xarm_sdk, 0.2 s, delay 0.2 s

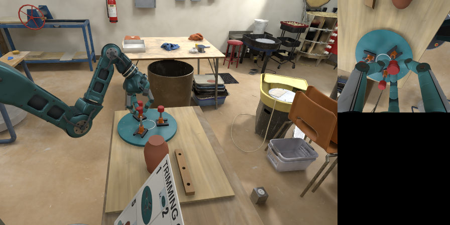R 503 1 155, 5 -4 -100, -77 64 -6, 24, tips 0 -20 151, 17 10 151, -18 10 151. Base. Camera 147 -601 608, 54 63 -56, 77 -63 3
arm.set_servo_cartesian([503.4, 0.5, 155.5, -176.4, 0.3, -129.5])
arm.set_gripper_position(137)
arm.move_thumb(0.0, -20.3, 151.4)
arm.move_index(16.8, 9.7, 151.4)
arm.move_middle(-18.0, 10.4, 151.1)
base.move(0.0, 0.0, 0.0)

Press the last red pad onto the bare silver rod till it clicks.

arm.set_servo_cartesian([510.4, 10.3, 143.2, -176.2, 0.0, -128.6])
arm.set_gripper_position(52)
arm.move_thumb(0.0, -13.7, 148.9)
arm.move_index(10.8, 5.7, 149.4)
arm.move_middle(-11.0, 5.4, 148.1)
base.move(-0.1, 0.0, 0.0)
